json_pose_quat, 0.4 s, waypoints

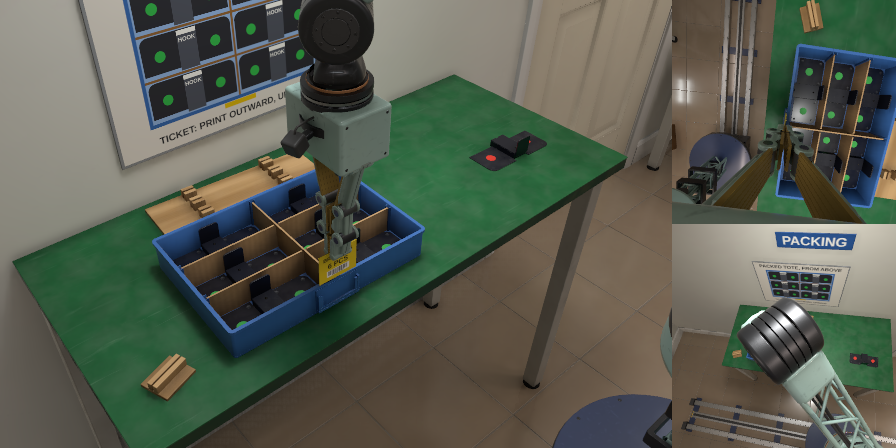R 460 509 132, 0 0 -100, 100 -3 0, 0. Camera -104 962 758, 60 -48 -63, -63 -78 -1
{"arm": {"position": [0.460, 0.509, 0.132], "rotation": [0.001, -0.716, -0.698, -0.001], "gripper": 0.000}}

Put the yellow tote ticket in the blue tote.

{"arm": {"position": [0.460, 0.508, 0.123]}}
